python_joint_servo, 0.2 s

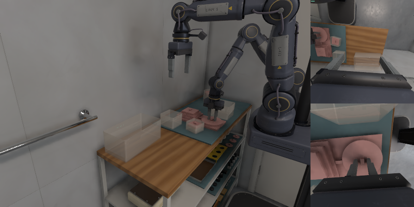R joints -36 56 -7 105 -22 31 -38, 391 18 49, 0 0 -100, -100 0 0, 28. L joints 11 7 -2 80 -19 89 -14, 406 399 387, 0 0 -100, 0 100 0, 110. Torso joints 576. Base. Camera -11 1080 534, 59 -73 -34, -78 -63 0
right.servo_j([-0.634, 0.983, -0.128, 1.832, -0.378, 0.547, -0.669])
right.gripper.move(0.028)
left.servo_j([0.197, 0.123, -0.037, 1.391, -0.335, 1.545, -0.239])
left.gripper.move(0.110)
torso.move(0.576)
base.move(0.000, 0.000, 0.000)

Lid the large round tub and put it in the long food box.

right.gripper.move(0.000)
